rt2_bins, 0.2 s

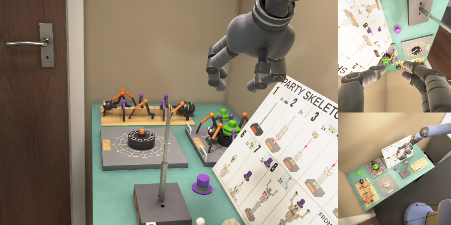R 650 -530 1082, 46 42 -78, -56 82 12, 42, tips 0 -33 176, 15 31 178, -15 31 178. Base. Camera 20 -826 1276, 75 55 -37, 61 -79 8

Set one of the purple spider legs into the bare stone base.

0 143 158 126 133 131 116 185 128 128 128 128 128 128 128 128 128 128 128 128
